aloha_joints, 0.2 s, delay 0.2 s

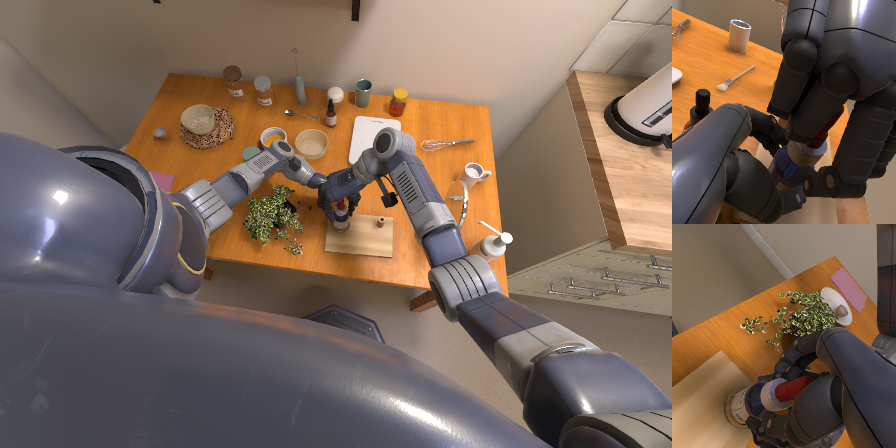R joints -25 41 -19 49 49 -84 -85, 407 141 125, 0 -1 -100, -53 85 -1, 42, tips 15 18 124, 24 74 125, 6 75 125, -10 41 60, -21 39 54. L joints 42 39 -72 34 108 -82 -54, 414 141 74, -60 -57 -56, -69 73 0, 37, tips 15 -18 124, 25 -70 125, 6 -71 125, -10 -43 56, -22 -42 50. Torso joints 695. Base. Head 22 66. Camera 89 24 783, 38 15 -91, 38 -93 0
[0.737, 0.673, -1.248, 0.602, 1.887, -1.426, -0.948, 0.39, 0.015, -0.018, 0.124, 0.025, -0.070, 0.125, 0.006, -0.071, 0.125, -0.010, -0.043, 0.056, -0.022, -0.042, 0.050, -0.436, 0.709, -0.327, 0.852, 0.849, -1.469, -1.488, 0.43, 0.015, 0.018, 0.124, 0.024, 0.074, 0.125, 0.006, 0.075, 0.125, -0.010, 0.041, 0.060, -0.021, 0.039, 0.054, 0.695, 0.000, 0.000, 0.000, 0.387, 1.150]

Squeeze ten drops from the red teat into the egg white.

[0.737, 0.673, -1.247, 0.600, 1.888, -1.427, -0.949, 0.23, 0.018, -0.053, 0.113, 0.022, -0.052, 0.120, 0.006, -0.054, 0.119, -0.011, -0.042, 0.056, -0.022, -0.042, 0.050, -0.429, 0.710, -0.325, 0.908, 0.845, -1.509, -1.444, 0.44, 0.015, 0.019, 0.124, 0.024, 0.074, 0.125, 0.006, 0.075, 0.125, -0.010, 0.040, 0.064, -0.022, 0.040, 0.057, 0.695, 0.000, 0.000, 0.000, 0.386, 1.149]
